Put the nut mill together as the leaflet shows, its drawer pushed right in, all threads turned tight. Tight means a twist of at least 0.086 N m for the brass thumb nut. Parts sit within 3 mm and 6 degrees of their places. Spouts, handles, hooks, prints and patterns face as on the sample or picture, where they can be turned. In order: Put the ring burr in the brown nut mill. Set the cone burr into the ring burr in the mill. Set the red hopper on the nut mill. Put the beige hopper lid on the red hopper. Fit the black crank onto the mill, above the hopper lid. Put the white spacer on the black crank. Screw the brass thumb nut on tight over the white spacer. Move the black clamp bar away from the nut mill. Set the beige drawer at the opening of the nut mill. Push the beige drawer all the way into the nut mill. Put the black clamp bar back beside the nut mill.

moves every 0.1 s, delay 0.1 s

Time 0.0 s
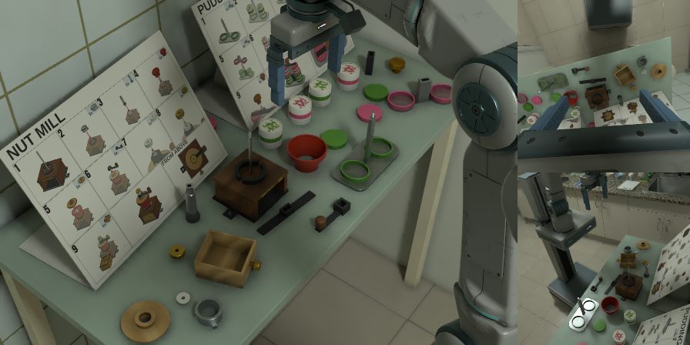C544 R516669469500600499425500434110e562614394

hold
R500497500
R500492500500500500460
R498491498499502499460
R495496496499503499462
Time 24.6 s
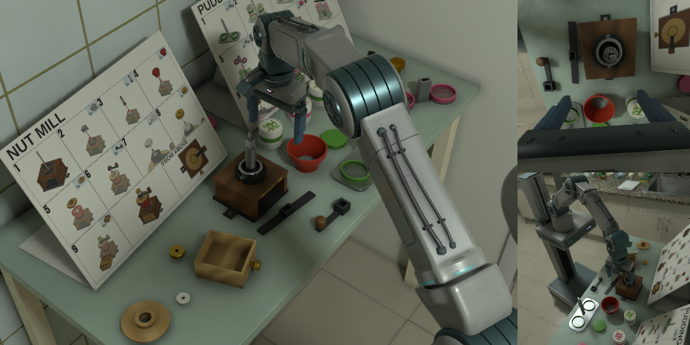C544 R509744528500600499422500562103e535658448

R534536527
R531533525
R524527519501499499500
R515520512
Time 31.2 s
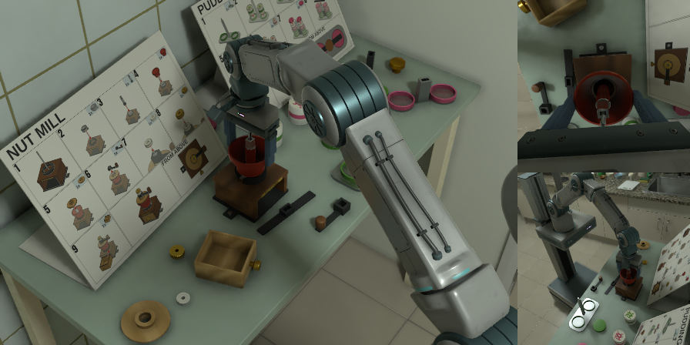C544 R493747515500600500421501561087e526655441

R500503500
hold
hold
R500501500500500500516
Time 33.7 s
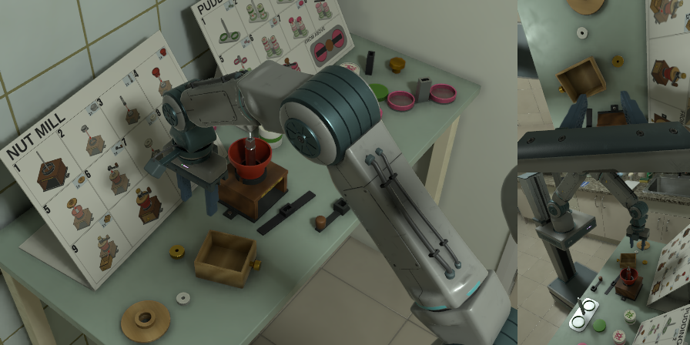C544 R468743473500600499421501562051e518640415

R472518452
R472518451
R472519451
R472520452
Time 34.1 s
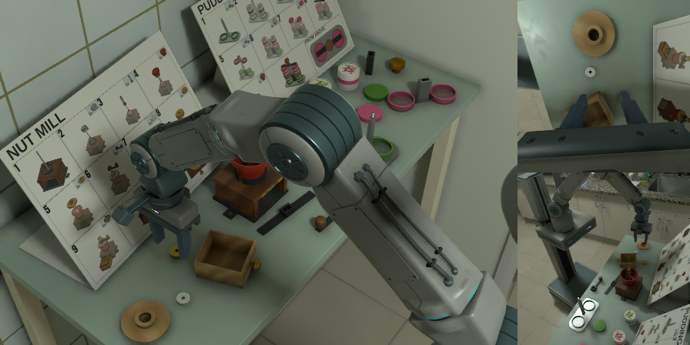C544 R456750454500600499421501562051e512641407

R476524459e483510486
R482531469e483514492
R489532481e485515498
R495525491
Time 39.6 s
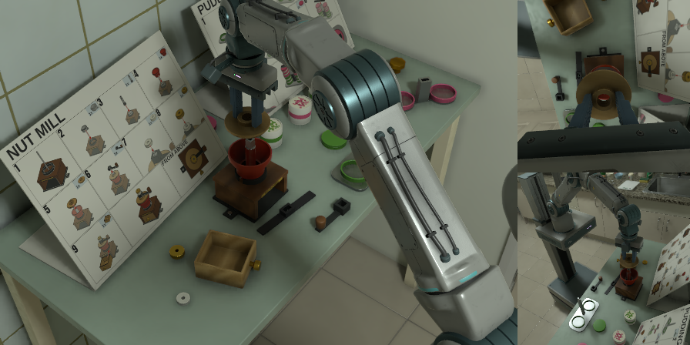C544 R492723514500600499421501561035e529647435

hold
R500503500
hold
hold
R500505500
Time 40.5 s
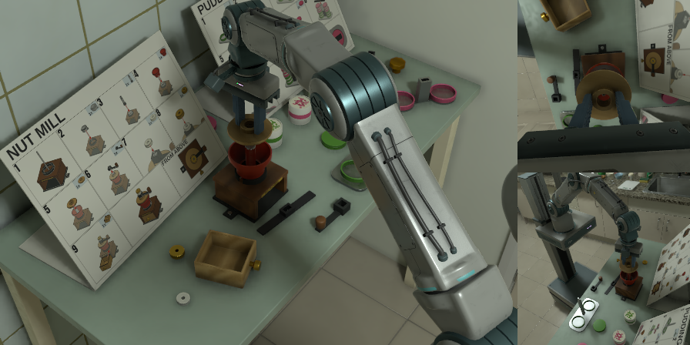C544 R493730515500600499421501561035e528649437

R500518500
R500513500
R500511500
R500511500
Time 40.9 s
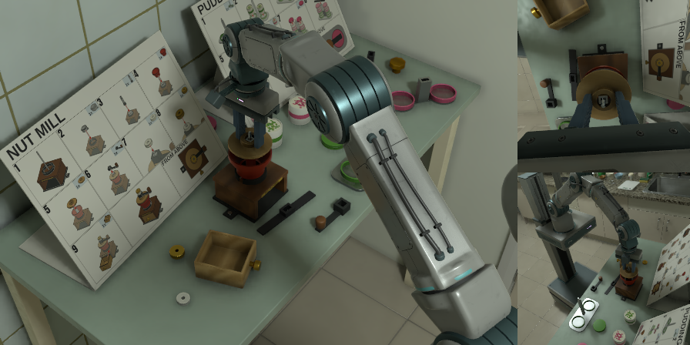C544 R493739515500600499421501561035e527652439

R500510500
R500509500
R500507500
R500504500
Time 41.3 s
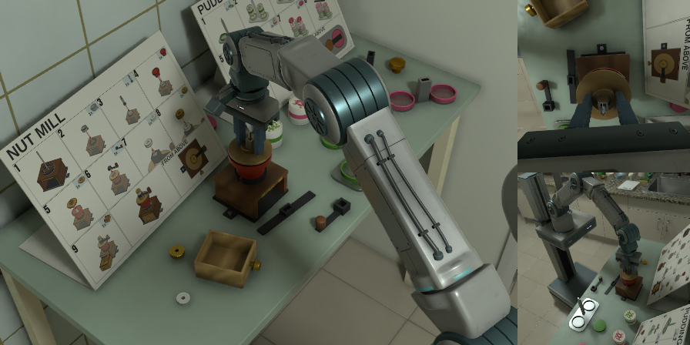C544 R493743515500600499421501561035e527653440

hold
hold
hold
R500501500500500500516
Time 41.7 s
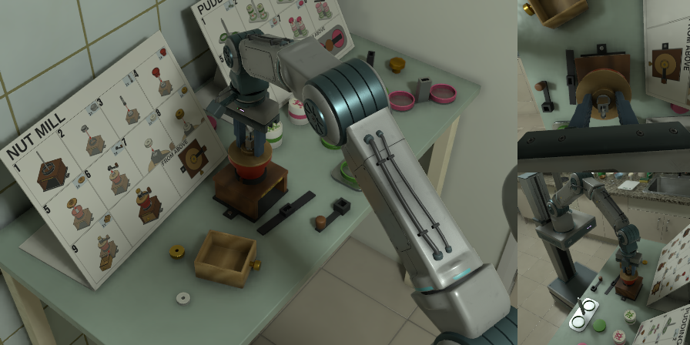C544 R493744515500600499421500561035e527653440

hold
hold
hold
R500496500
R500490500
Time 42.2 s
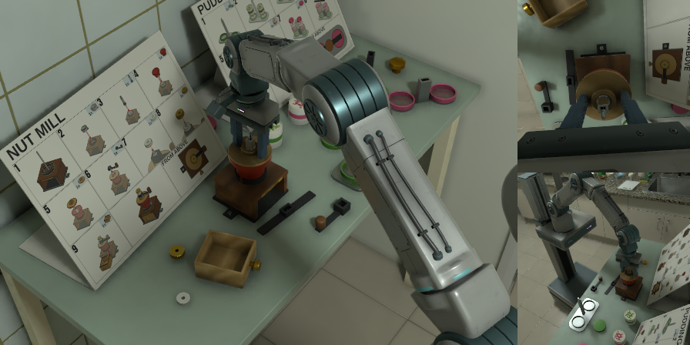C544 R493744515500600499421500561051e527653440

R500479500
R500466500
R503458499
R508456498
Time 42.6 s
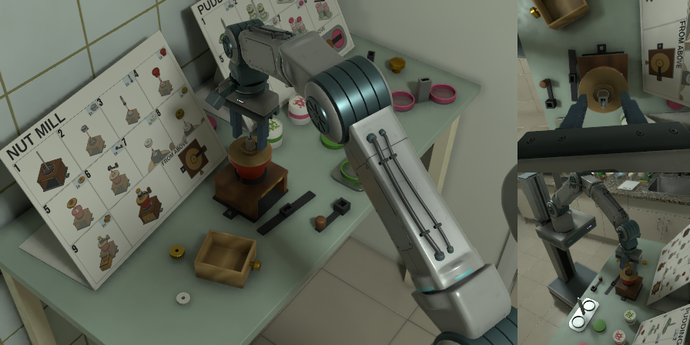C544 R493737515500600499421500561051e528651438

R517468496499501500488
R526486494
R535508492500502500500
R540524491500502500500
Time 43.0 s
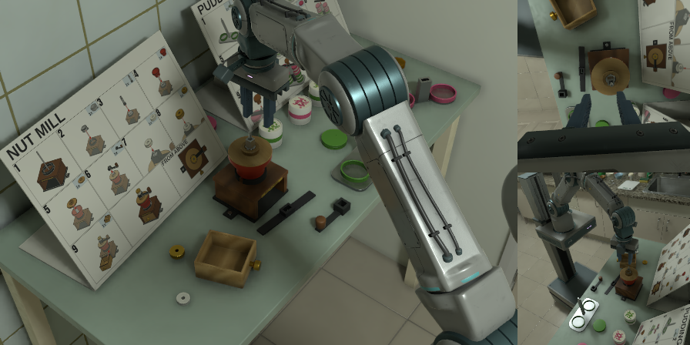C544 R498724514500600499422500562039e532644435

R543534490500502500500
R544538490500502500500
R544538490500503500500
R544538490
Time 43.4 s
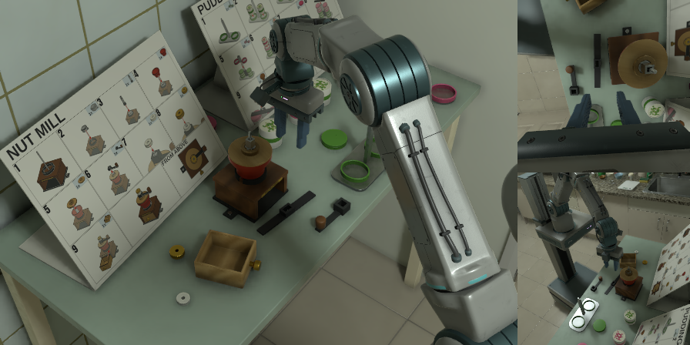C544 R515735510500600499423500564039e538639433

R543539490500502499500
R542540490500502499500
R536541491500502500500
R527542494
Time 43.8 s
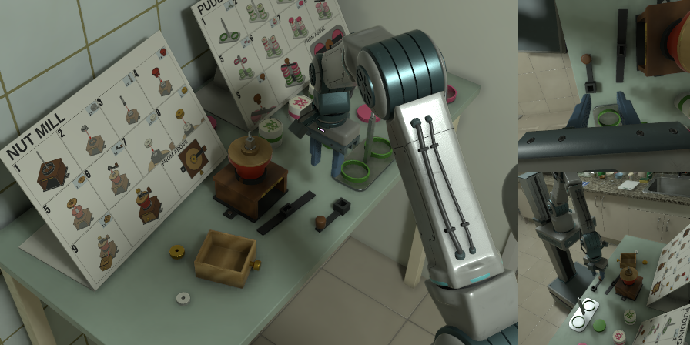C544 R532751506500600499425500567039e543639436

R515537497500501500500
R506527498
R502515499
hold
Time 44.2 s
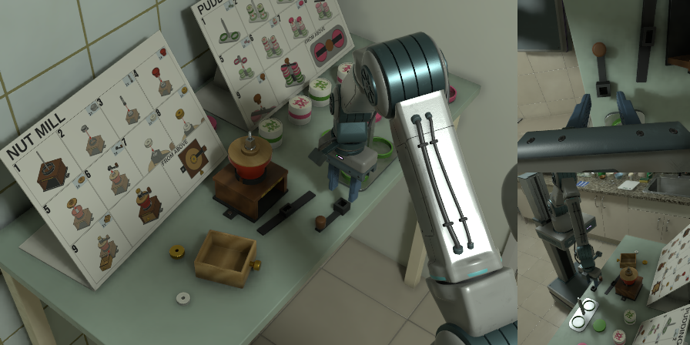C544 R540766504500600499427501568039e545645442

hold
hold
hold
R500504500
R500508500
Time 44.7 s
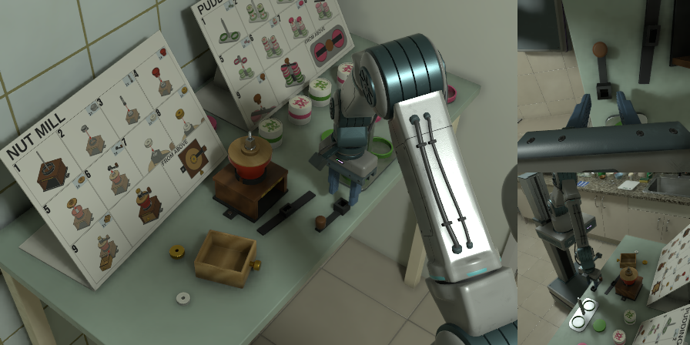C544 R540767504500600499427500568039e545645442

R500514500
R500516500
R500515500
R500511500
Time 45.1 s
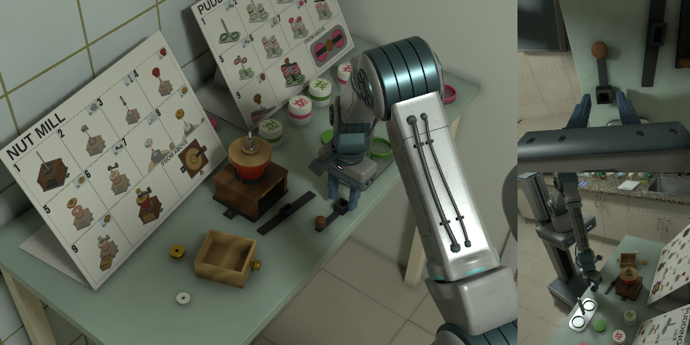C544 R540772504500600499427501568039e545647445

R500506500
hold
hold
R500500500501500500461
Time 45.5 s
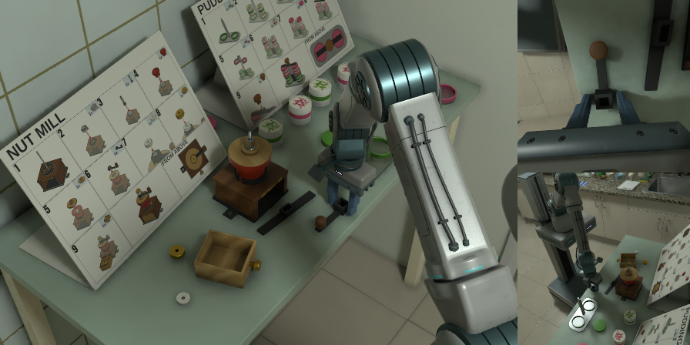C544 R540775504500600499427500568039e544649446

hold
R500500500500500500500
hold
hold
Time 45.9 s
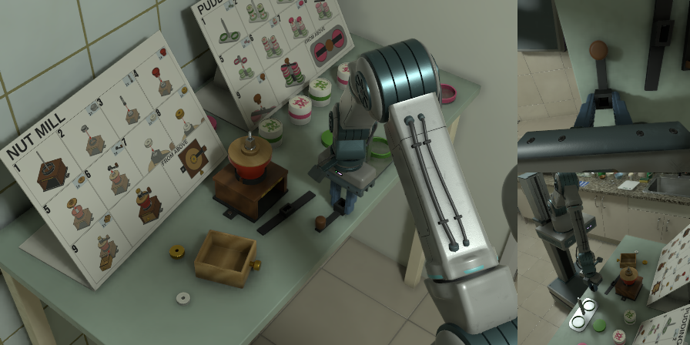C544 R540775504500600500427500568025e544649446

hold
R500494500
R500486500
R498473500500497500500
R496464500500493500500
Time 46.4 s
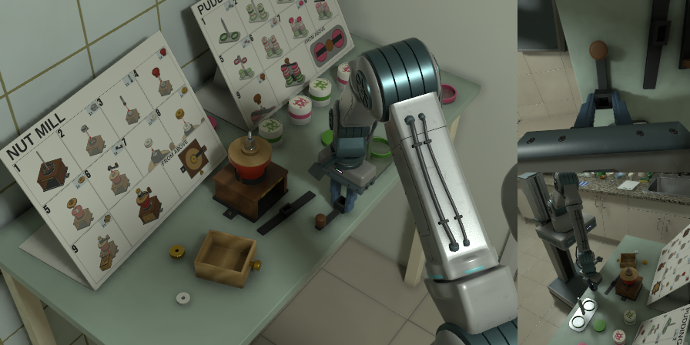C544 R540771504500600500426500568025e545646444

R493460502500487500500
R491463502500483500500e509484486
R490470502500480500500e509488490
R490476503500480500500
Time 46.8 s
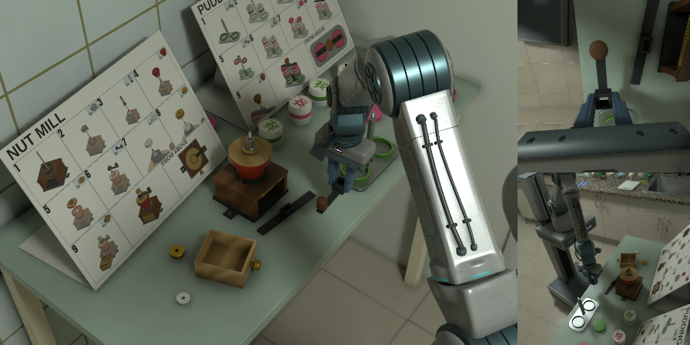C544 R537757505500600500415500553025e548639438

R490480503500480500500
R490483502499480500500
R489484502500480500500
R489486503500480500500
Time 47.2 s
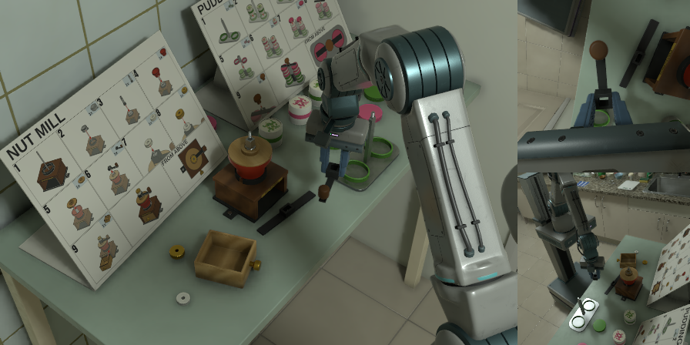C544 R533749506500600499404500527025e549637436

R489488502500480500500
R490489503500480500500
R490489502500480500500
R490489502500480500500
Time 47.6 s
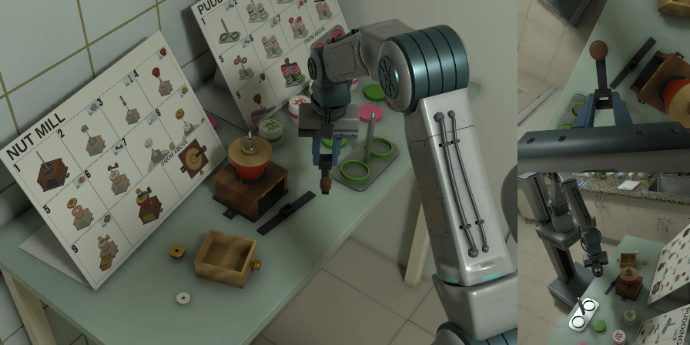C544 R529744506500600500400500503025e550637435

R489491502500479500500
R490492502500480500500
R489492503500480500500
R490492503500480500500
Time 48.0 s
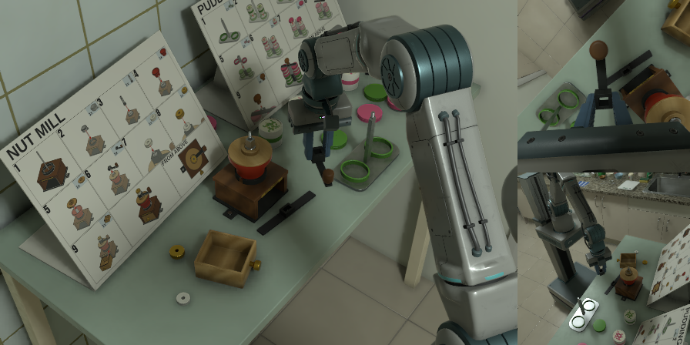C544 R525740508500600500404500471025e551636436

R490493502500479500500
R490493502500480500500
R489494502499480500500
R489494502499480500500
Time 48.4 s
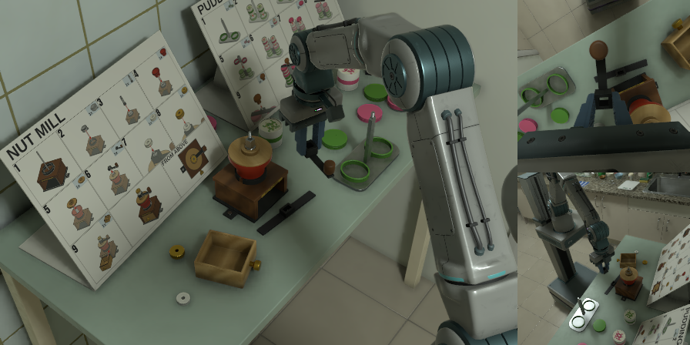C544 R521737508500600500414500448025e551637436

R490495502500480500500
R490494503500480500500
R490494503500480500500
R489494503500480500500
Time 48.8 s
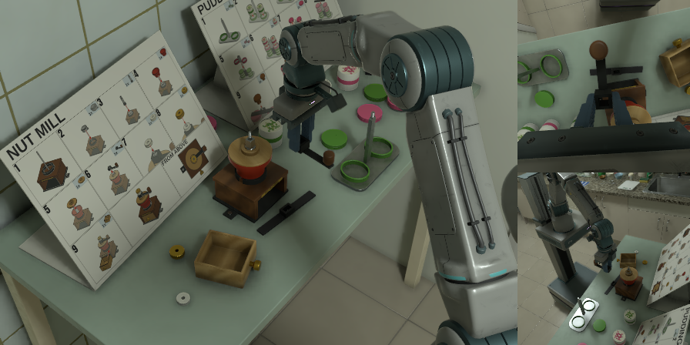C544 R516735510500600499435499424025e551638438

R490494502500480500500
R489494502500480500500
R490494502500479500500
R489494502500479500500
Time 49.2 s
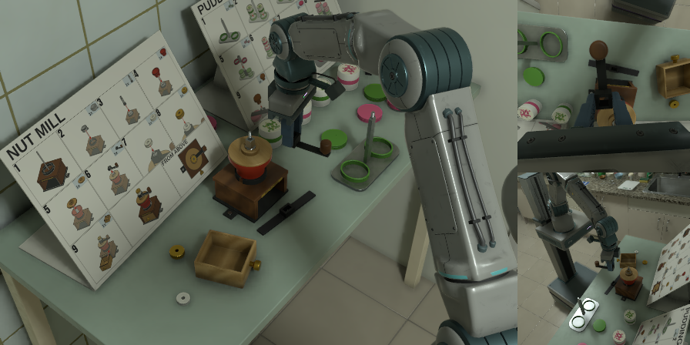C544 R513733510500600499455499411025e551639439

R490494502500480500500
R490494502500480500500
R490494503500480500500
R489494502500480500500
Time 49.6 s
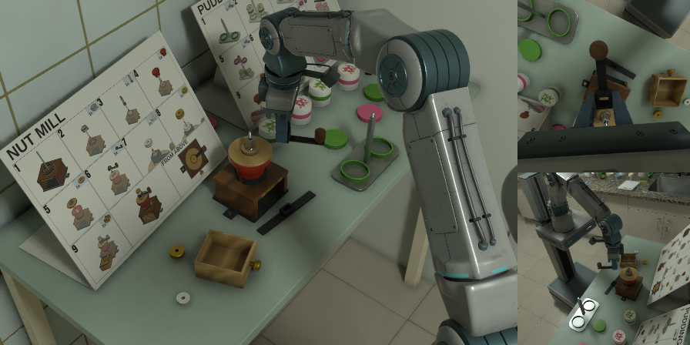C544 R509731511500600499483499402025e551641440

R490495502500480500500
R489494502500480501500
R490494503500480500500
R490494503500480500500
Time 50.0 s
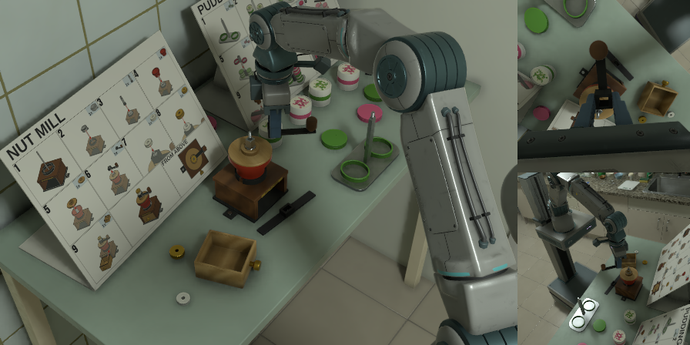C544 R504728512500600499514499401025e550643442

R489495502500480500500
R490494502500480500500
R490494502500479500500
R489494502500479500500
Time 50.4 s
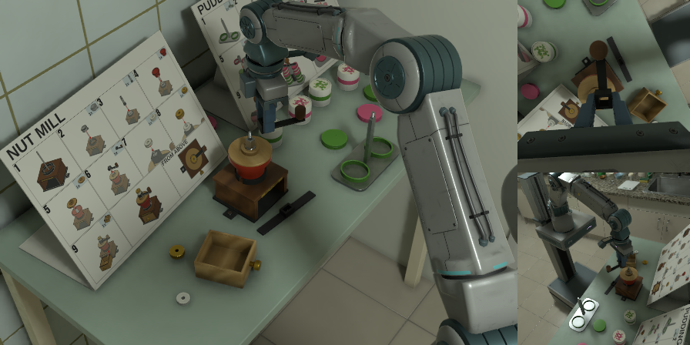C544 R500726513500600499538499407025e549645444

R489495503500480500500
R490495503500480500500
R490499502500480500500
R490503502500481500500
